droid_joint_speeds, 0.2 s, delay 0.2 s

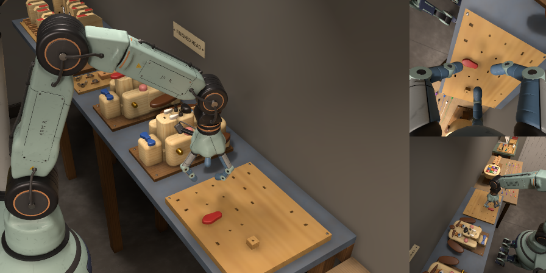R joints 11 6 109 2 57 -15, 404 -72 127, 0 1 -100, 100 5 0, 53, tips 0 -38 140, 29 17 135, -28 16 134. Torso joints 275. Base. Camera -16 -933 957, 35 73 -59, 91 -42 2

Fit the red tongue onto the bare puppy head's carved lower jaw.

[0.15, 0.15, 0.18, 0.02, -0.35, -0.33, 0.66, 0.000, -0.024, -0.014, 0.034, 0.023, 0.008, -0.038, 0.024, 0.016, 0.000, 0.000, 0.000, 0.00]
